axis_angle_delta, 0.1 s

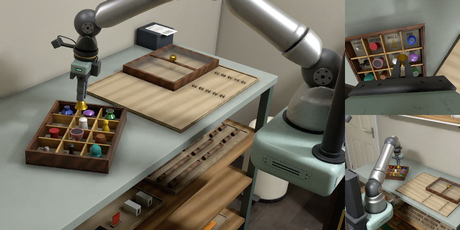R 622 334 116, 7 4 -100, 42 -91 0, 10. Camera -344 1392 834, 46 -75 -47, -83 -56 8

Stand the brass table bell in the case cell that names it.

position: 2.4 3.6 -0.5; rotation: -0.39 -0.92 -0.02 0.5; gripper: 0.1
